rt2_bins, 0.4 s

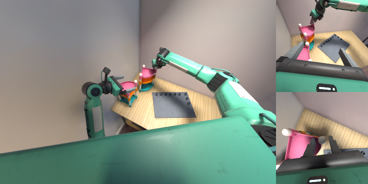R 756 -276 1075, 43 -2 -90, -4 -100 1, 42. L 492 -1 1216, 46 -77 -44, -86 -51 0, 110. Base. Camera 126 -12 1651, 55 -8 -83, -15 -99 0

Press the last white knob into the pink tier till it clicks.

0 117 129 159 128 128 128 159 128 128 128 128 128 128 0 128 128 128
